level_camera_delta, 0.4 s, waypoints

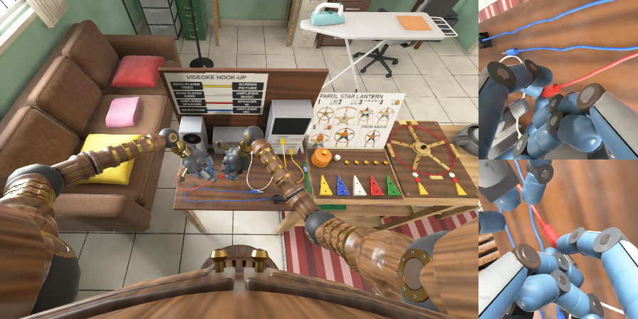R -60 930 446, -42 89 -17, 83 45 33, 0, tips 0 22 146, 10 0 175, 0 -24 103, -10 0 175. L -125 910 422, 57 78 -24, -75 38 -54, 0, tips 0 -22 146, 22 0 179, 0 24 103, -23 0 179. Base. Head 0 60. Camera 1009, 0 87 49, 100 0 0

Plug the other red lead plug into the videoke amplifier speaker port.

R500500499500500500500t500506493i485500490m500499507r515500490 L508501500500501500500t500494492i500500499m500501508r500500500 B500500500 E501500
